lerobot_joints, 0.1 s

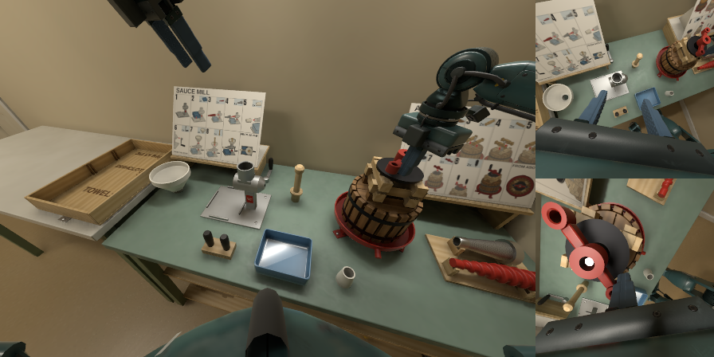R joints 113 60 -100 96 -78 99 106, 461 -333 304, 0 0 -100, -94 -33 0, 0. L joints 117 37 -73 82 -74 96 8, 503 136 522, 35 -35 -87, -71 -70 0, 60. Torso joints 365. Base. Head 0 40. Camera 115 0 563, 77 0 -64, 0 -100 0
{"right_j1.pos": 112.8, "right_j2.pos": 60.3, "right_j3.pos": -100.0, "right_j4.pos": 95.7, "right_j5.pos": -77.7, "right_j6.pos": 98.9, "right_j7.pos": 106.0, "right_grip.pos": 0, "left_j1.pos": 117.5, "left_j2.pos": 36.7, "left_j3.pos": -72.7, "left_j4.pos": 82.3, "left_j5.pos": -74.3, "left_j6.pos": 95.5, "left_j7.pos": 8.5, "left_grip.pos": 55, "t1.pos": 365.0, "forward.pos": 0.0, "left.pos": 0.0, "turn_left.pos": 0.0, "pan.pos": -0.1, "tilt.pos": 39.5}

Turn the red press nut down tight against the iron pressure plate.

{"right_j1.pos": 112.6, "right_j2.pos": 60.0, "right_j3.pos": -99.9, "right_j4.pos": 95.4, "right_j5.pos": -77.6, "right_j6.pos": 98.8, "right_j7.pos": 106.0, "right_grip.pos": 0, "left_j1.pos": 117.5, "left_j2.pos": 36.7, "left_j3.pos": -72.7, "left_j4.pos": 82.4, "left_j5.pos": -74.3, "left_j6.pos": 95.5, "left_j7.pos": 8.5, "left_grip.pos": 55, "t1.pos": 365.0, "forward.pos": -0.1, "left.pos": 0.0, "turn_left.pos": 0.0, "pan.pos": -0.2, "tilt.pos": 39.5}
